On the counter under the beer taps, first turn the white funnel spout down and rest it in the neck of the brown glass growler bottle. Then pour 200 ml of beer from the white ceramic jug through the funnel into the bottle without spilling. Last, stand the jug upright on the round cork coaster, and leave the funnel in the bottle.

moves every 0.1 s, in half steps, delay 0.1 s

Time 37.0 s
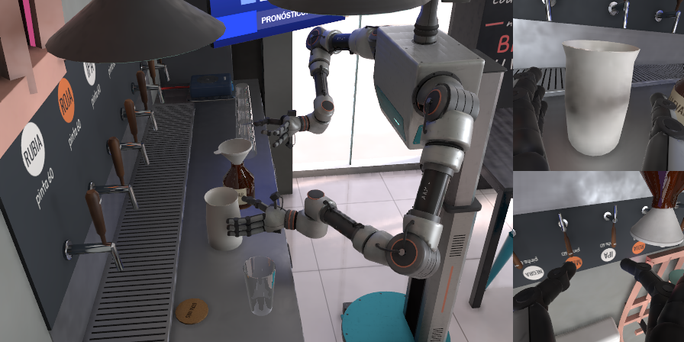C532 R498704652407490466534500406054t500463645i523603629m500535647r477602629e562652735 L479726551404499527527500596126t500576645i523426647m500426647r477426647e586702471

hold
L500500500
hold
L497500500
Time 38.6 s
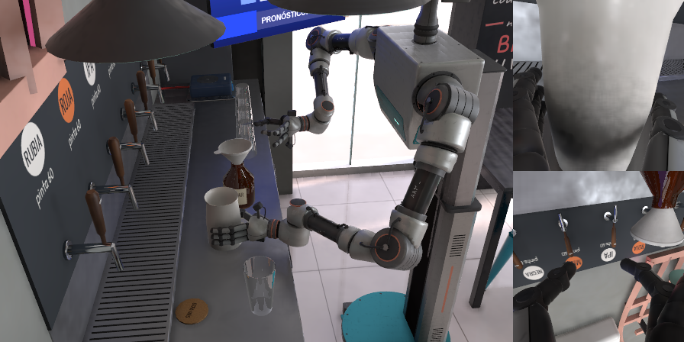C532 R498704652407490466534500406054t500463645i523603629m500535647r477602629e561653735 L466736555404500526526500596126t500576645i523426647m500426647r477426647e580707483

L500500500
Lt500497500i500503500m500503500r500503500
Lt500495500i500505500m500505500r500505500
Li500505500m500505500r500505500
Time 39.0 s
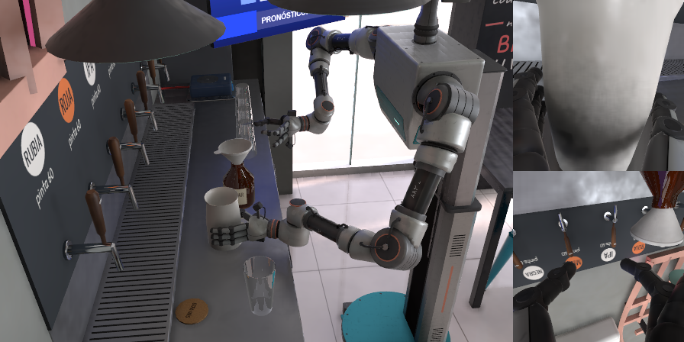C532 R498704652407490466534500406054t500463645i523603629m500535647r477602629e561653735 L466736555404500526526500596126t500574645i523428647m500428647r477428647e580707483

Lt500496500i500504500m500504500r500504500
Lt500496500i500504500m500504500r500504500
Li500504500m500504500r500504500
Lt500497500i500504500m500504500r500504500
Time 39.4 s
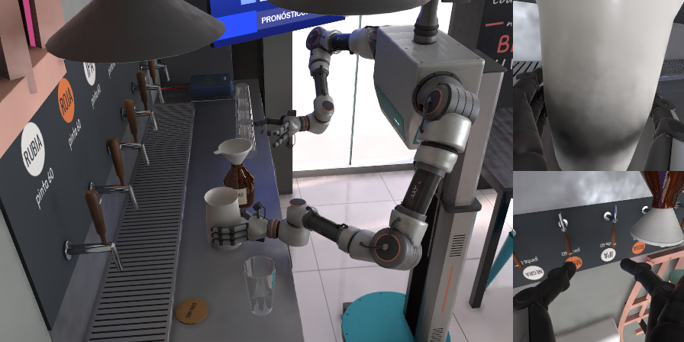C532 R498704652407490466534500406054t500463645i523603629m500535647r477602629e561653735 L466736555404500526526500596118t500569645i523434647m500434647r477434647e580707483

Lt500497500i500504500m500504500r500504500
Li500504500m500504500r500504500
Lt500497500i500504500m500504500r500504500
Lt500497500i500504500m500504500r500504500
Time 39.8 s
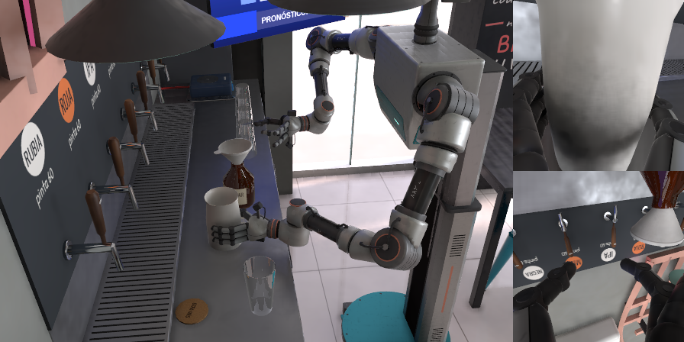C532 R498704652407490466534500406054t500463645i523603629m500535647r477602629e561653735 L466736555404500526526500596109t500566645i523439647m500439647r477439647e580707483

Lt500497500i500504500m500504500r500504500
Lt500497500i500504500m500504500r500504500
Lt500496500i500504500m500499500r500499500
Lt500500499i500499500m500499500r500499500
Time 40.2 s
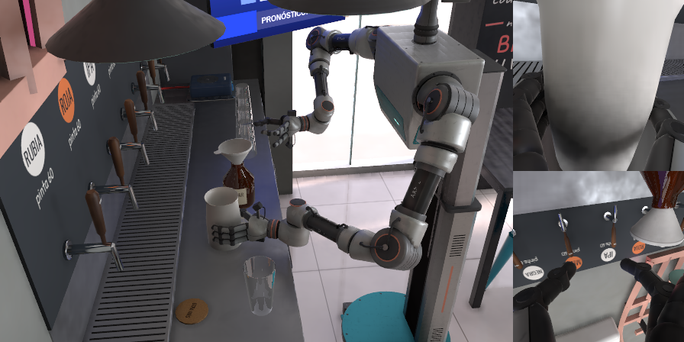C532 R498704652407490466534500406054t500463645i523603629m500535647r477602629e561653735 L466736554404500526526500596104t500563645i523442647m500442647r477442647e580707483

Lt500489502i500505501m500505501r500505501
Lt500477502i500511501m500513501r500513501
Lt500468500i500517501m500518501r500518501
Li500517501
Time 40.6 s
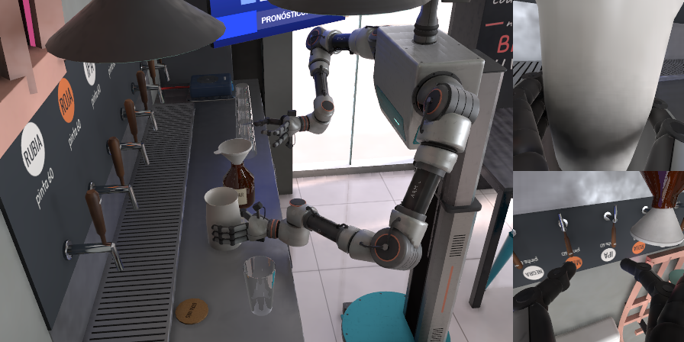C532 R498704652407490466534500406054t500463645i523603629m500535647r477602629e561653735 L466736555404500526526500596101t500561646i523443647m500442647r477442647e580707483

Lt500468499i500518500m500518500r500518500
hold
Lm500518501
L500500500i500517501m500517501r500517501
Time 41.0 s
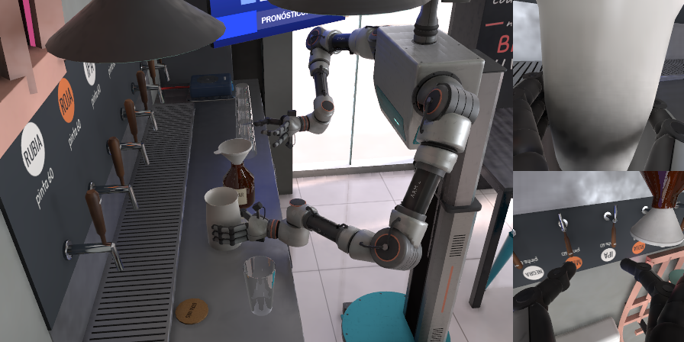C532 R498704652407490466534500406054t500463645i523603629m500535647r477602629e561653735 L465736555404500527527500596100t500561645i523444647m500443647r477443647e580707483

L500498500
L500492500
L500482500
L499464501
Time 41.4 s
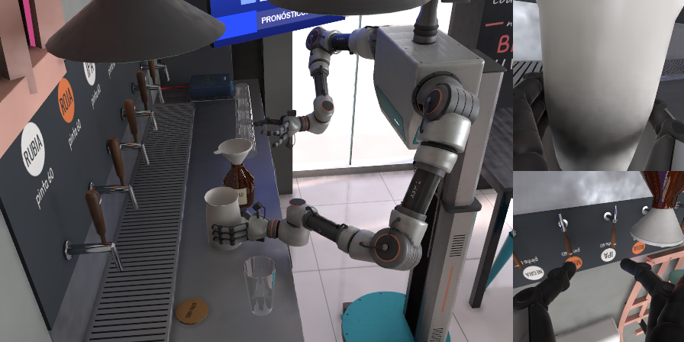C532 R498704652407490466534500406054t500463645i523603629m500535647r477602629e561653735 L466736555404500527527500596100t500561645i523444647m500443647r477443647e580707482

L499450501
L498432504497502500500
L497420506496504501500
L493414507493504504500
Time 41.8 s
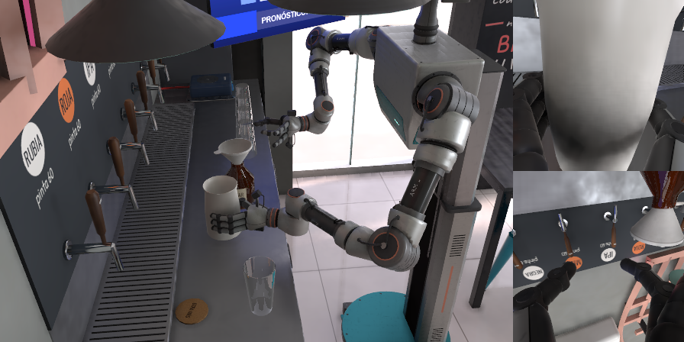C532 R498704652407490466534500406054t500463645i523603629m500535647r477602629e562653735 L465723555404500527527502596100t500561645i523444647m500443647r477443647e577703478

L491412511491504505500
L490410513490506504500
L491414514490508504500
L488422517487508507500
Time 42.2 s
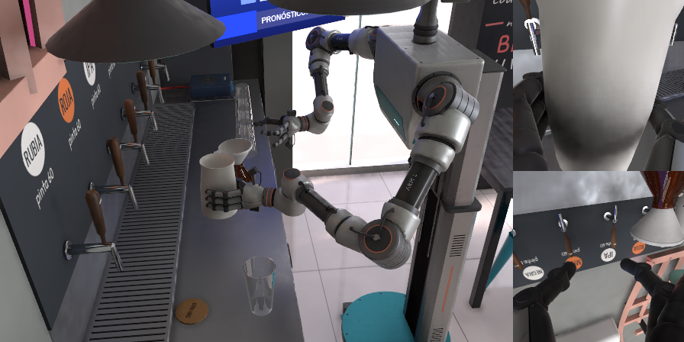C532 R498704652407490466534500406054t500463645i523603629m500535647r477602629e561653735 L463705558405499531530509595100t500561645i523444647m500443647r477443647e569694472

L487432521483510508500
L482448528479512509500
L478460532474514511500
L475472535471516511500
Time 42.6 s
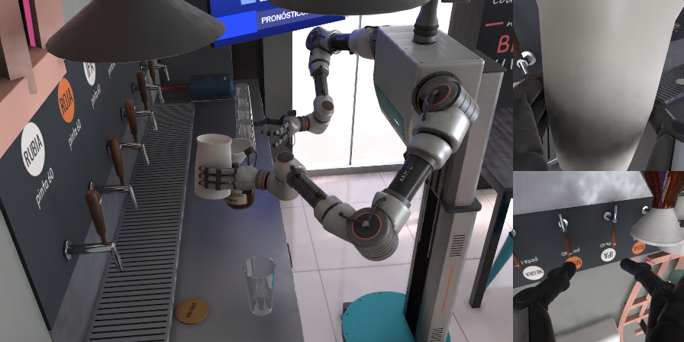C532 R498704652407490466534500406054t500463645i523603629m500535647r477602629e561653735 L460692563408498538537525590100t500561645i523444647m500443647r477443647e561684470

L474478536470518512500
L478482535469516513500
L485484531469512513500
L492486527471508514500
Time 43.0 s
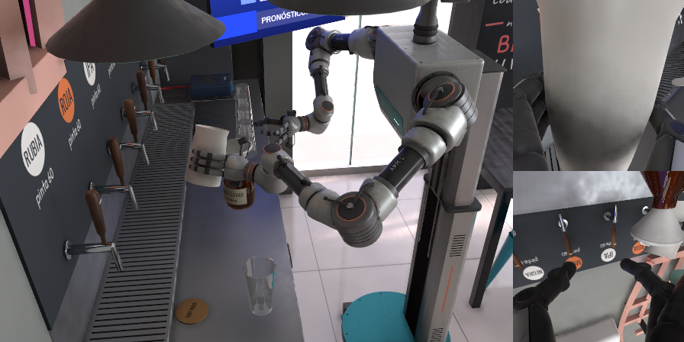C532 R498704652407490466534500406054t500463645i523603629m500535647r477602629e561653735 L455688572413499549542549576100t500561645i523444647m500444647r477444647e551674472

L498490521474506514500
L507494519474504514500
L510496516474500514500
L510498516474500514500
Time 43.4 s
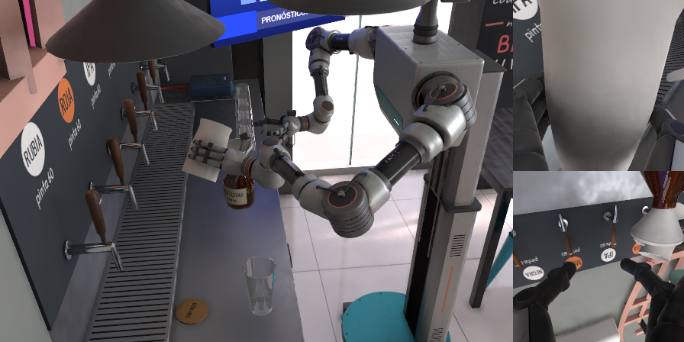C532 R498704652407490466534500406054t500463645i523603629m500535647r477602629e561653735 L455687576415500552538568562100t500562645i523445647m500444647r477444647e546668474

L508498514476500515500
L508496511479500512500
L508496509483500508500
L507498507487500507500
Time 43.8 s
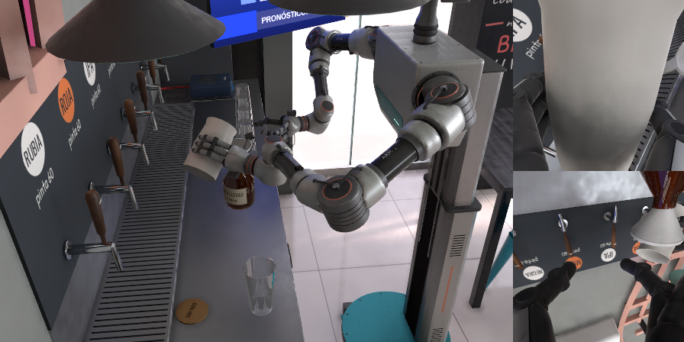C532 R498704652407490466534500406054t500463645i523603629m500535647r477602629e561653735 L456687579415500552530582549100t500562645i523445647m500444647r477444647e544665475

L504498504493500504500
L501496501497500503500
L501496501i500514501m500514501r500514501
hold
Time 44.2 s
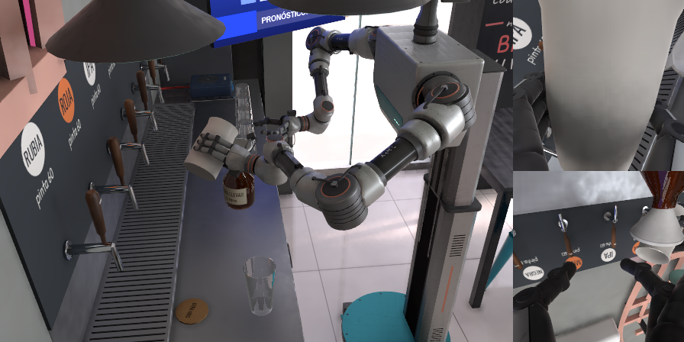C532 R498704652407490466534500406054t500463645i523603629m500535647r477602629e561653735 L457687580415500552528585545100t500562645i523445647m500444647r477444647e543664476

hold
hold
hold
L503496500
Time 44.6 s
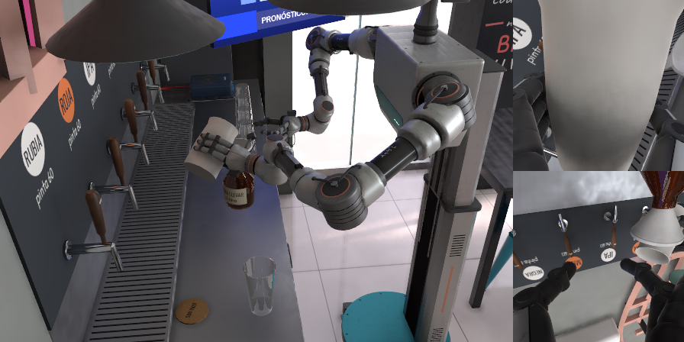C532 R498704652407490466534500406054t500463645i523603629m500535647r477602629e561653735 L457687580415500552528585545100t500562645i523445647m500444647r477444647e543664476

hold
hold
L503496500496500501500
L501494501493500504500
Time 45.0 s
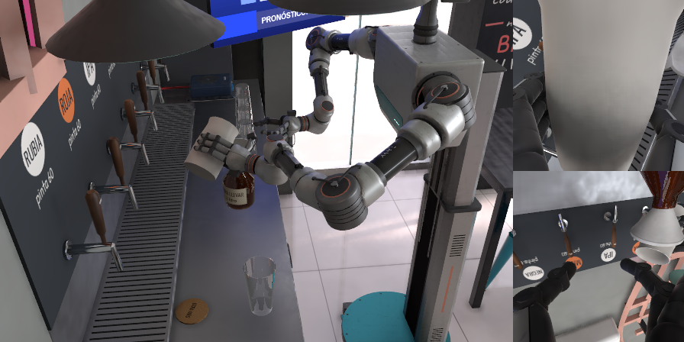C532 R498704652407490466534500406054t500463645i523603629m500535647r477602629e561653735 L457687580415500552528585545100t500562645i523445647m500444647r477444647e543664476

L500494500490500507500
L501494499487500507500
L501492499486500508500
L501490501486500508500
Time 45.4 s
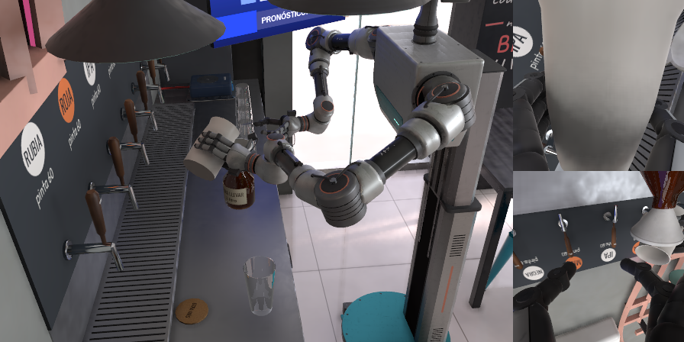C532 R498704652407490466534500406054t500463645i523603629m500535647r477602629e561653735 L457686580415500552523590538100t500562645i523445647m500444647r477444647e542662476

L503492503486500508500
L501490501484500510500t500464499i500518500m500518500r500518500
L501490501486500508500
L503492503487500507500
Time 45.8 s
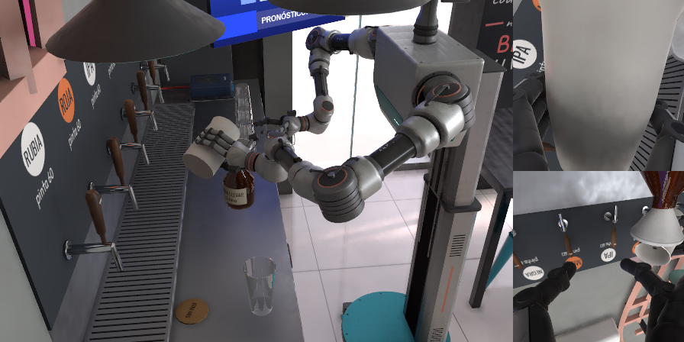C532 R498704652407490466534500406054t500463645i523603629m500535647r477602629e561653735 L457685580415500552517595527100t500562645i523445647m500445647r477445647e541659476

L503490503489500508500
L503492503490500507500
L503494503491500505500
L503494503493502504500
